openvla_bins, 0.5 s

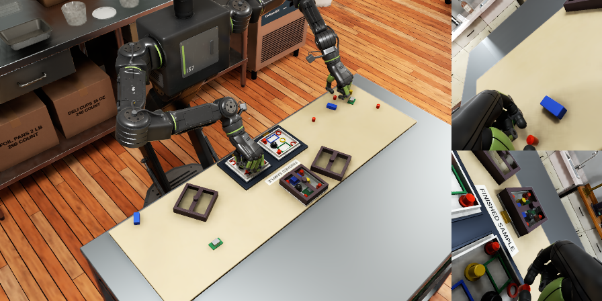R 69 67 1429, -13 85 52, 88 34 -34, 2, tips 18 34 106, 19 57 108, 6 45 64, -10 43 58, -22 41 52. L 428 -210 1733, 0 70 72, -66 -54 53, 13, tips 17 -27 106, 18 -67 108, 6 -43 74, -10 -40 66, -21 -39 59. Base. Camera 1122, 0 -70 -72

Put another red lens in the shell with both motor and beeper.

129 134 136 154 137 119 0 128 128 128 128 128 128 128 128 128 128 128 128 128 128 128 129 132 132 128 128 128 9 128 124 128 129 136 128 128 128 128 128 128 128 128 128 128 128 128 128
